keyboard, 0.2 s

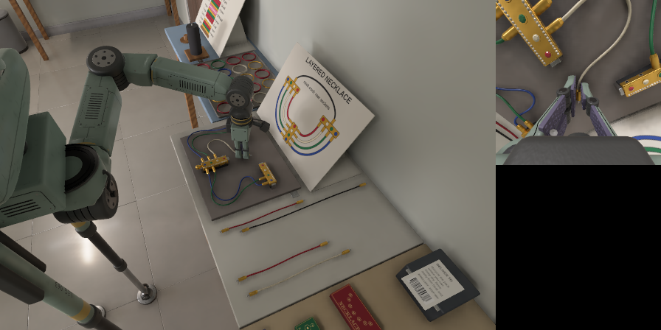R -31 755 692, 0 100 1, 15 -1 99, 7. Base. Camera 1593, -1 77 64, 100 2 0

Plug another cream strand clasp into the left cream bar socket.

> a14 r22 w9 i6 q7 x7
